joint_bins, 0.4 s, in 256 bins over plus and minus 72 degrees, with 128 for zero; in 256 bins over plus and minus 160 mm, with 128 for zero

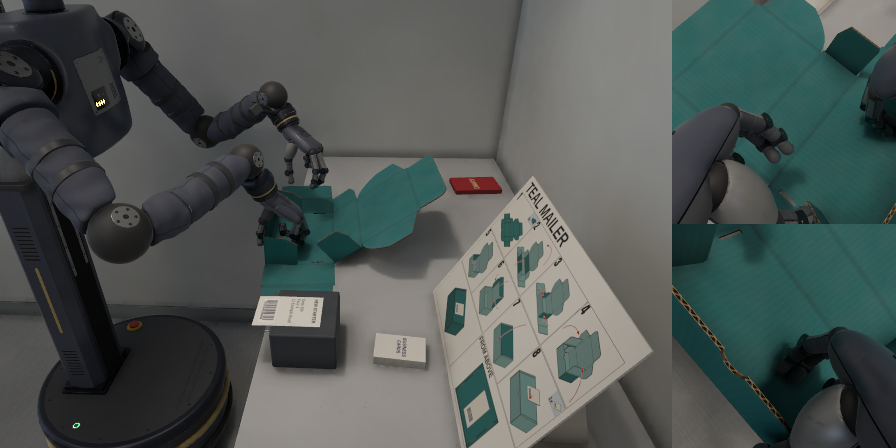R joints 50 31 -72 104 39 -76 47, 483 -68 776, -21 -8 -97, 91 34 -23, 65, tips 15 5 124, 23 86 125, 6 84 125, -10 40 64, -21 39 57. L joints 26 20 -25 109 36 -81 15, 525 85 857, -7 -21 -98, -91 41 -2, 49, tips 17 -15 124, 23 -79 125, 6 -80 125, -10 -40 66, -22 -39 60. Torso joints 669. Base. Camera 663 -1011 1380, -4 86 -51, 100 4 -1

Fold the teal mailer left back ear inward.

128 128 128 128 128 128 128 168 128 126 128 128 129 128 128 129 128 128 129 127 128 129 128 141 135 130 115 119 117 130 134 126 128 128 128 128 128 128 128 128 128 128 128 128 128 128 128 128 128 128
